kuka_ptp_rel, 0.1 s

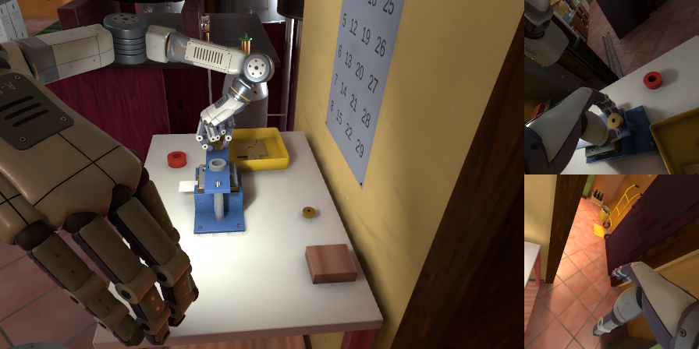R joints 97 13 -57 79 55 -106 52, 624 -35 399, 0 0 -100, 100 0 0, 96, tips 15 -12 123, 21 106 124, 4 106 125, -13 107 122, -28 104 102. L joints 102 79 -112 70 115 -113 -148, 370 576 126, 1 -1 -100, 77 64 0, 26, tips 17 -26 124, 25 -66 126, 6 -67 125, -10 -43 56, -22 -42 51. Torso joints 638. Base. Camera 785 -161 598, -30 77 -56, 92 38 3

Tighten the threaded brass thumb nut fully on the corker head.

R: PTP_REL {A1 0.01, A2 0.03, A3 0.02, A4 0.12, A5 0.02, A6 -0.07, A7 0.06}
L: PTP_REL {A1 -0.45, A2 2.48, A3 1.31, A4 0.29, A5 3.21, A6 3.62, A7 9.18}
L: GRIP(35.5)
L: SET_thumb({thumb_x -0.8, thumb_y 3.3, thumb_z 0.2})
L: SET_index({index_x -0.6, index_y -3.7, index_z 0.2})
L: SET_middle({middle_x 0.0, middle_y -3.5, middle_z 0.0})
L: SET_ring({ring_x 0.1, ring_y 1.3, ring_z 2.2})
